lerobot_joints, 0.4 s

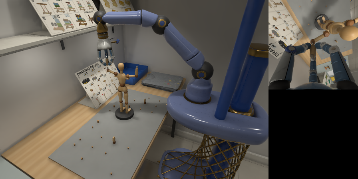R joints 2 41 30 52 -18 93 -98, 602 112 1171, -4 0 -100, -49 87 2, 14, tips 0 -16 146, 13 6 146, -13 7 146. Torso joints 591. Base. Camera 81 891 1514, 35 -79 -50, -92 -39 -3
{"j1.pos": 2.4, "j2.pos": 41.1, "j3.pos": 30.0, "j4.pos": 52.1, "j5.pos": -18.4, "j6.pos": 93.0, "j7.pos": -98.4, "grip.pos": 10, "thumb_x.pos": 0.0, "thumb_y.pos": -15.7, "thumb_z.pos": 146.4, "index_x.pos": 13.0, "index_y.pos": 6.5, "index_z.pos": 145.9, "middle_x.pos": -12.7, "middle_y.pos": 7.2, "middle_z.pos": 145.7, "t1.pos": 590.6, "forward.pos": 0.0, "left.pos": 0.0, "turn_left.pos": 0.0}

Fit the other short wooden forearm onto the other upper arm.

{"j1.pos": 2.7, "j2.pos": 40.6, "j3.pos": 30.0, "j4.pos": 53.7, "j5.pos": -18.4, "j6.pos": 91.4, "j7.pos": -98.2, "grip.pos": 0, "thumb_x.pos": 0.0, "thumb_y.pos": -9.0, "thumb_z.pos": 143.7, "index_x.pos": 5.6, "index_y.pos": 1.0, "index_z.pos": 141.8, "middle_x.pos": -5.5, "middle_y.pos": 3.1, "middle_z.pos": 142.3, "t1.pos": 590.6, "forward.pos": 0.0, "left.pos": 0.0, "turn_left.pos": 0.0}
